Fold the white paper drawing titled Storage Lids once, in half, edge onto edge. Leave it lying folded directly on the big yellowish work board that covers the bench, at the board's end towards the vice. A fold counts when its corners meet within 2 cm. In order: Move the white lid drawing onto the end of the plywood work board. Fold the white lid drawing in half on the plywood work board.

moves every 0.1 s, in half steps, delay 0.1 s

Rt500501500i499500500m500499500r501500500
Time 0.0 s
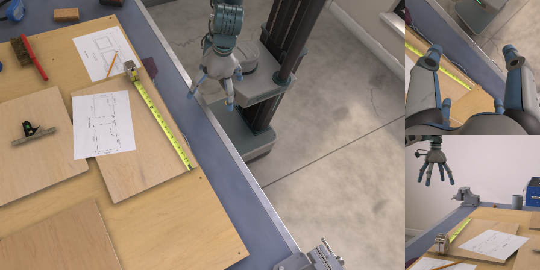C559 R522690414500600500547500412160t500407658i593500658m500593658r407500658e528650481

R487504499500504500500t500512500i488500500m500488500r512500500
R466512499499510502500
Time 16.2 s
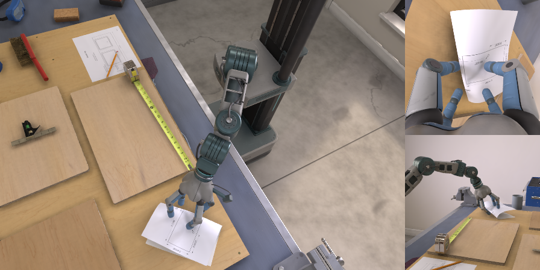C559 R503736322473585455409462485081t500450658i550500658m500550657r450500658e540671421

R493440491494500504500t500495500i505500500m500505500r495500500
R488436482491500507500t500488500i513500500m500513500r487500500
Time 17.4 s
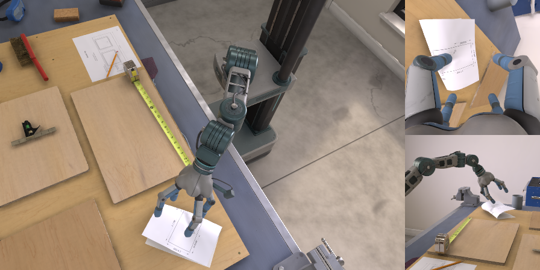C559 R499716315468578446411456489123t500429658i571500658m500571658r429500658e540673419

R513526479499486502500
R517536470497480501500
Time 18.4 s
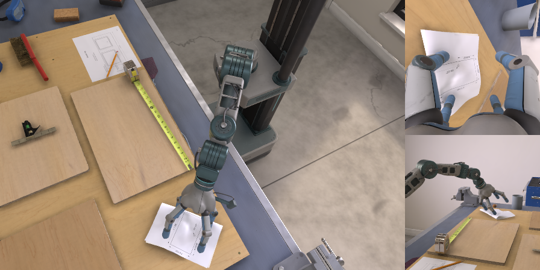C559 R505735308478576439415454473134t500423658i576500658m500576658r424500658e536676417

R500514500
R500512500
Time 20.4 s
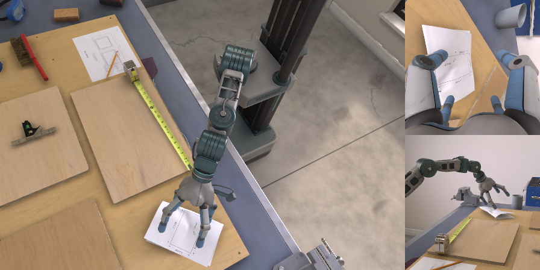C559 R501726311478578441415455472146t500417658i582500658m500582658r418500658e535674419

R470532514
R484542513503502499500
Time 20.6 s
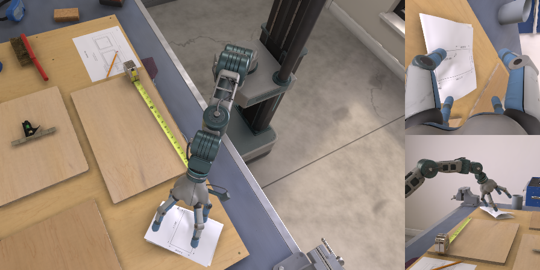C559 R498729312479578442414456472147t500416658i583500658m500583658r417500658e532675420

R498540510
R503530508
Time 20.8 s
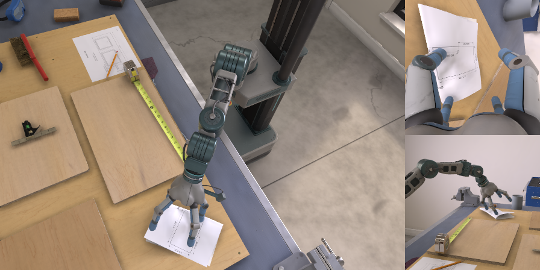C559 R497733313479579442414457472148t500416658i583500658m500583658r417500658e532675420

R500522504
R499518502
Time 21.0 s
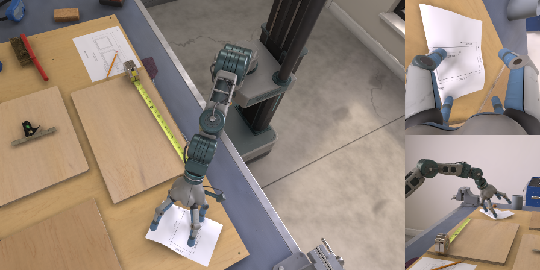C559 R497735314479579442414457473147t500416658i583500658m500583658r417500658e532674420

R500516500
hold
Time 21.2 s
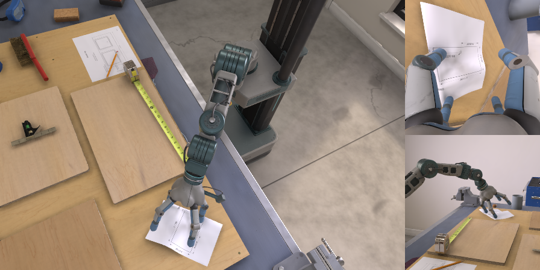C559 R497737314478579442414456473147t500417658i583500658m500583658r417500658e532675420

R500506500
R500494500
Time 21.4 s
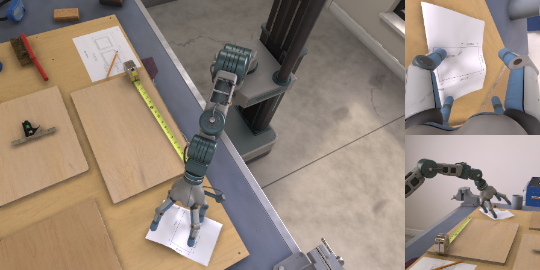C559 R497737314479579443414457472147t500417658i583500658m500583658r417500658e532675420

R500472500
R500448500
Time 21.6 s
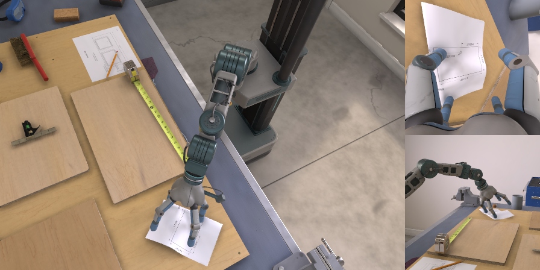C559 R497736314479579443414457472147t500417658i583500658m500583658r417500658e532675420

R502440505
R502446510
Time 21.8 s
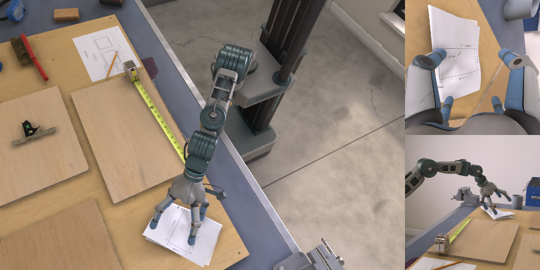C559 R498728315479579442414457472147t500417658i583500658m500583658r417500658e532673421

R501468507
hold
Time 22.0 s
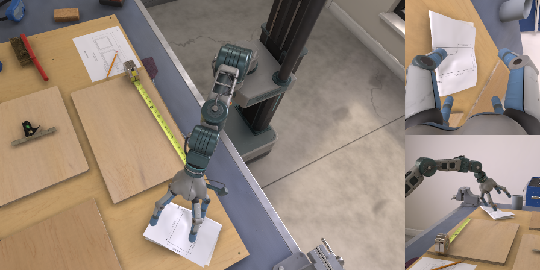C559 R498724315479579442414457473147t500417658i583500658m500583658r417500658e533672422

R500500500
hold
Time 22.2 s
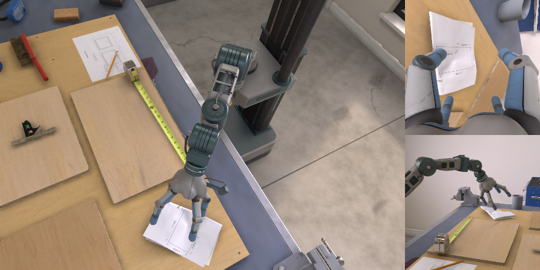C559 R498724315479579442414457472147t500417658i583500658m500583658r417500658e533672422

hold
hold
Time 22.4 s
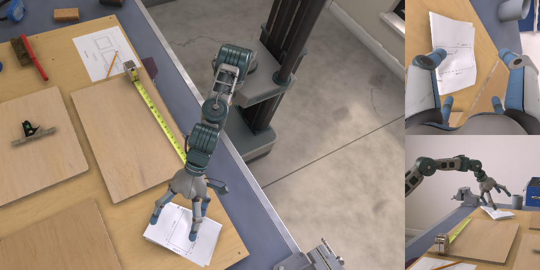C559 R498724315479579442414457473147t500417658i583500658m500583658r417500658e533672422

R509502493
R521504487500502500500
R535506478500504500500
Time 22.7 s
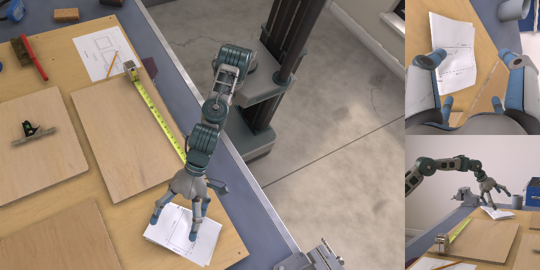C559 R498724315479579442414457473147t500417658i583500658m500583658r417500658e533672422

R547508472499504502500
R547512472499506502500
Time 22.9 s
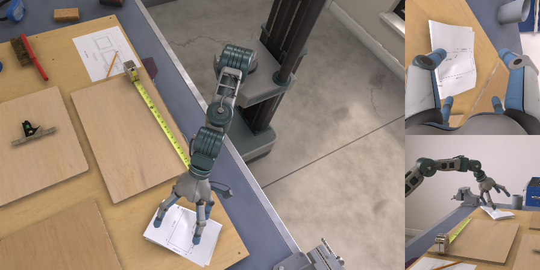C559 R502725313478579443414457474147t500417658i583500658m500583658r417500658e535674420

R543518475
R529532488500504500500
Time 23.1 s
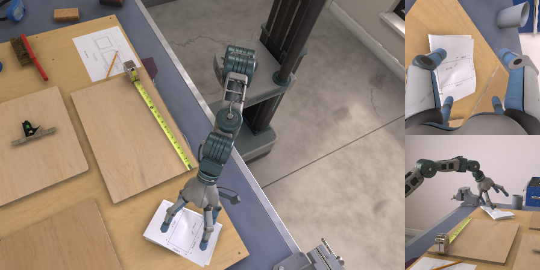C559 R507726310476579443413456476147t500417658i583500658m500583658r417500658e539676417

R515542500
R508538506
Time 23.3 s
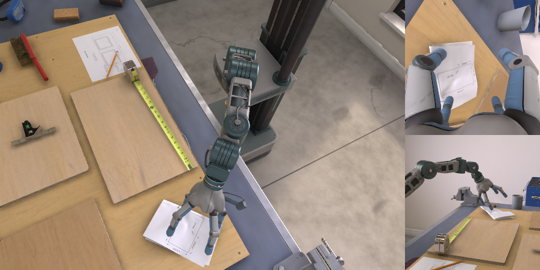C559 R511730308475579444413456477147t500417658i583500658m500583658r417500658e542677415

R504530506
R500524504
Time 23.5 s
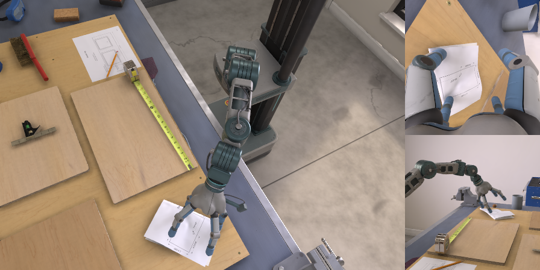C559 R512734308475579444413456477147t500417658i583500658m500583658r417500658e542677415

R499518502
R500514500
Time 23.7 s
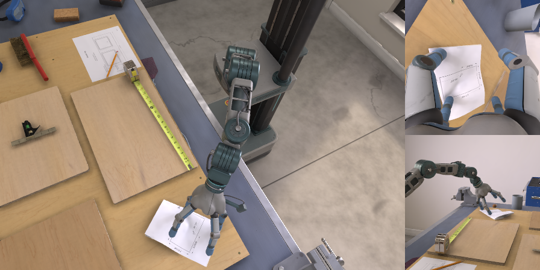C559 R512737309475579444413456477147t500417658i583500658m500583658r417500658e542676416

hold
R500506500
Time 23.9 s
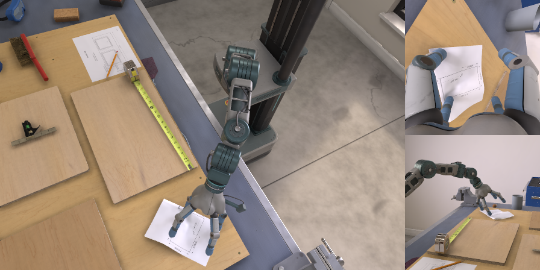C559 R512737309475579443413456477147t500417658i583500658m500583658r417500658e542677416

R500494500
R500472500r499500499
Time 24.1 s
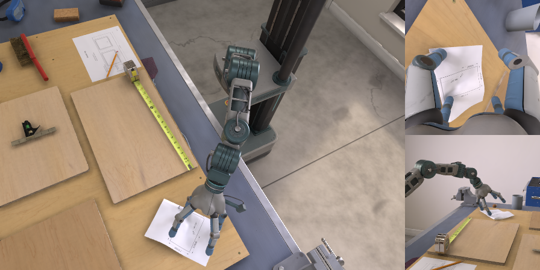C559 R512737309476579444413457477147t500417658i583500658m500583658r417500658e542677415

R500448500
R502440505
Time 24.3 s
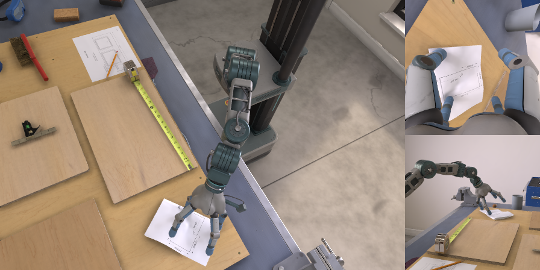C559 R512733309476579444413457477147t500417658i583500658m500583658r417500658e542676416

R502446510
R503468508
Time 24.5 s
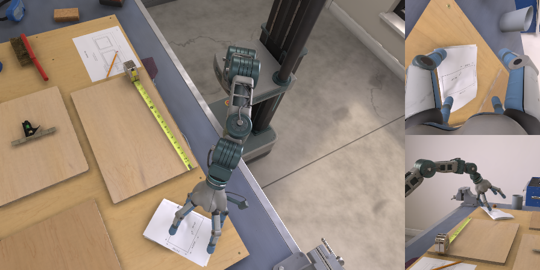C559 R512728309476579444413456477147t500417658i583500658m500583658r416500657e543675416

R501488503
hold
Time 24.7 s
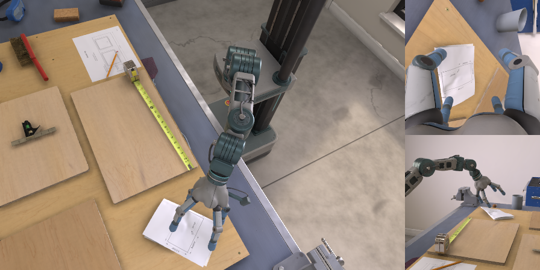C559 R512724310475579444413456477147t500417658i583500658m500583658r416500657e543674417

hold
hold
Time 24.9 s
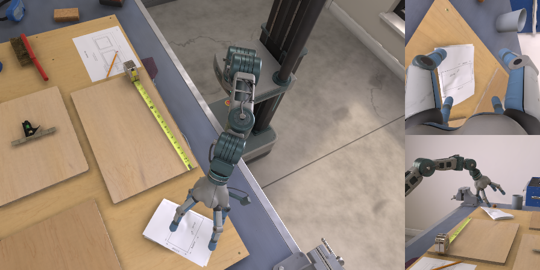C559 R512724310475579444413456477147t500417658i583500658m500583658r416500657e543674417

hold
R488502502
R475504507
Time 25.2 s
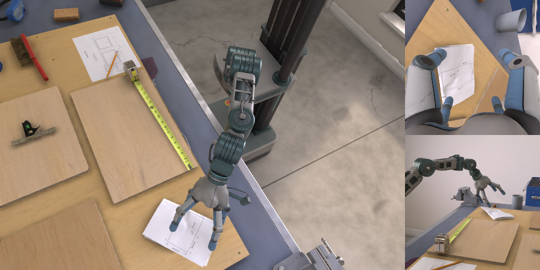C559 R512724310475579444413456477147t500417658i583500658m500583658r416500657e543674417

R456508512503500499500
R446508514503500497500
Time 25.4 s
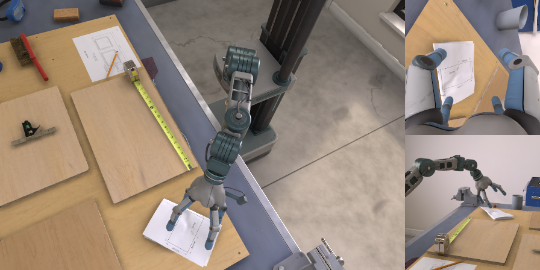C559 R509724311475579444413456477147t500417658i583500658m500583658r416500657e542674418

R442512515503500497500
R451518514503500499500
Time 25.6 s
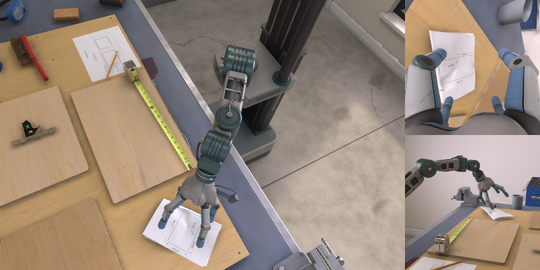C559 R503725313476580445413458476147t500417658i583500658m500583658r416500657e538675418

R468532515
R486544513
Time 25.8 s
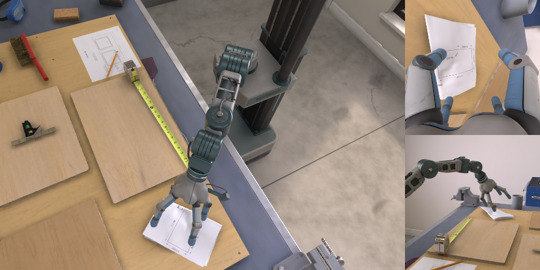C559 R497729315476581446412458476147t500417658i583500658m500583658r416500657e534675419

R495540511
R501530507
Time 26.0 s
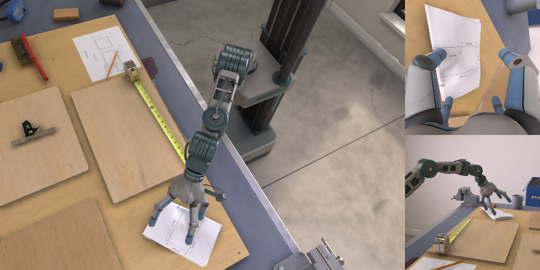C559 R497734316476581446412458476147t500417658i583500658m500583658r416500657e533674420

R503522503
R500518500
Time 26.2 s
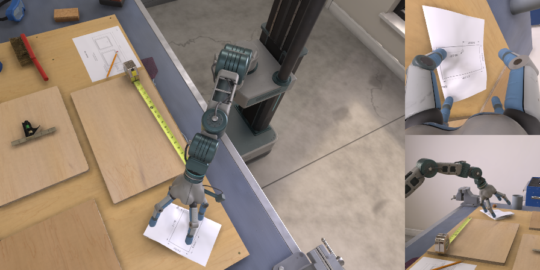C559 R497736316476581446413458476147t500417658i583500658m500583658r416500657e533674420

R500514500
R500512500
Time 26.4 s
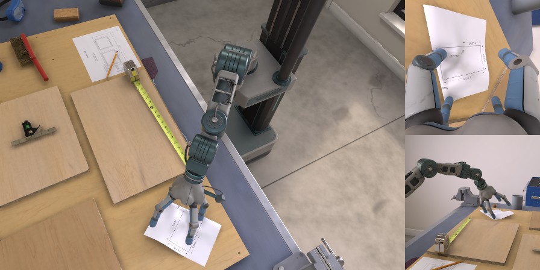C559 R497737316477581446412458476147t500417658i583500658m500583658r416500657e533674420

R500506500502502501500r500500501
R500494500
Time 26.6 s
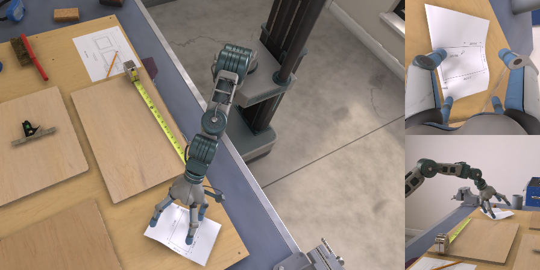C559 R497737316477581446412459476147t500417658i583500658m500583658r417500657e533674420

R498472499
R500448500
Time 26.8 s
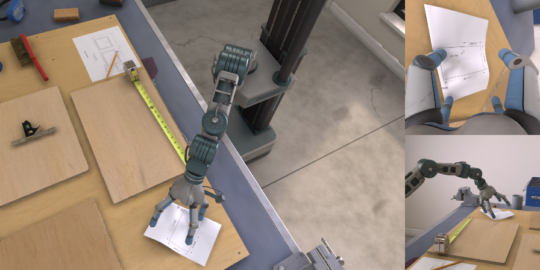C559 R497735316476581447412459476147t500417658i583500658m500583658r416500658e533674420

R502440505
R504446510
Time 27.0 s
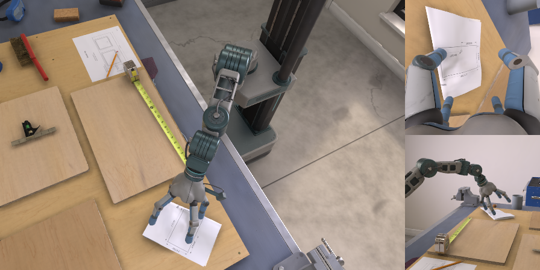C559 R497730316476581446412458476147t500417658i583500658m500583658r416500658e533674420

R503468508
hold
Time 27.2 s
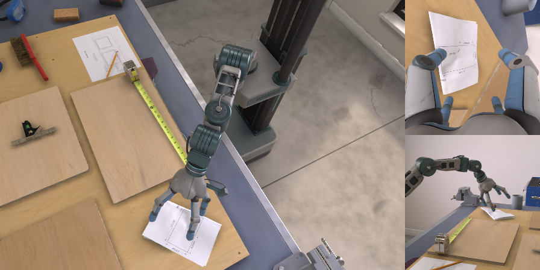C559 R497724318476581446412458476147t500417658i583500658m500583658r416500658e534672421

hold
R500500500
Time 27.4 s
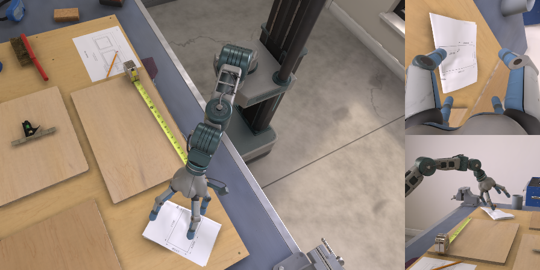C559 R498724318476581446412458476147t500417658i583500658m500583658r416500658e534672422

hold
hold
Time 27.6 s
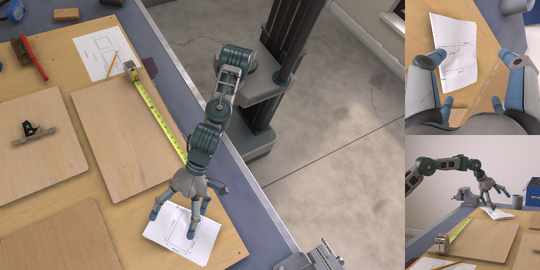C559 R498724318476581446412458476147t500417658i583500658m500583658r416500658e534672422

R503488508t500490500i510500500m500510500r490500500
R506470516
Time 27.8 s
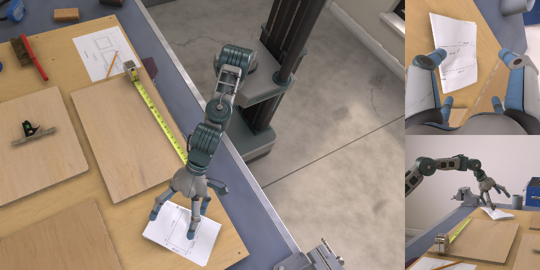C559 R498724318476581446412458476148t500416658i584500658m500583658r416500658e534672422

R512452529
R517448537
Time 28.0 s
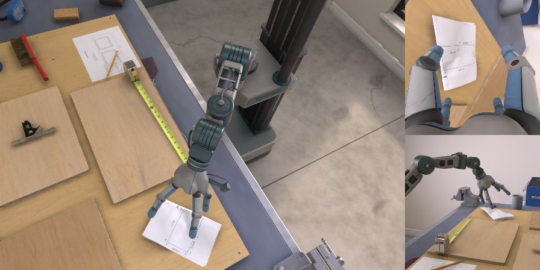C559 R499718321476581446412458476160t500407658i593500658m500592658r407500658e535668425

R518452540m500501500
R515462537
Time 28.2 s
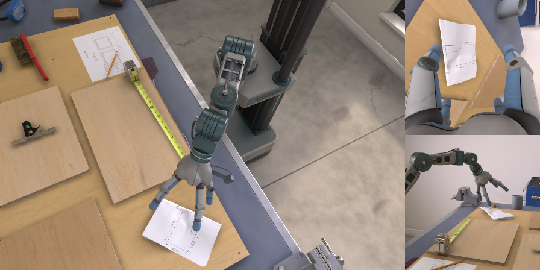C559 R501714324476581446412458476160t500407658i593500658m500593657r406500658e536666427

R511478526
R506488516
